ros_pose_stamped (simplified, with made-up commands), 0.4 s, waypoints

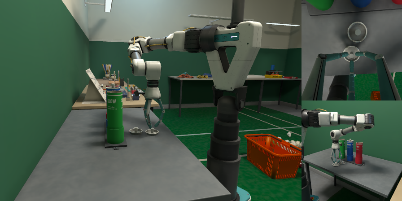R 271 -266 47, 0 0 -100, -85 -53 0, 27, tips 0 -20 199, 17 10 200, -17 10 199. Base. Camera 876 490 374, -61 -77 -20, -79 62 2
pose: {position: {x: 0.2710, y: -0.2658, z: 0.0475}, orientation: {x: 0.873, y: -0.487, z: -0.001, w: 0.000}}
gripper: {position: 0.0269}
thumb: {thumb_x: 0.0000, thumb_y: -0.0197, thumb_z: 0.1992}
index: {index_x: 0.0172, index_y: 0.0102, index_z: 0.1996}
middle: {middle_x: -0.0172, middle_y: 0.0100, middle_z: 0.1992}
base: {forward: 0.0000, left: 0.0000, turn_left: 0.000}

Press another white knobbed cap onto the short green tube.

pose: {position: {x: 0.2712, y: -0.2660, z: 0.0178}, orientation: {x: 0.873, y: -0.487, z: -0.001, w: 0.001}}
gripper: {position: 0.0270}
thumb: {thumb_x: 0.0000, thumb_y: -0.0189, thumb_z: 0.1991}
index: {index_x: 0.0165, index_y: 0.0104, index_z: 0.1997}
middle: {middle_x: -0.0177, middle_y: 0.0103, middle_z: 0.1993}
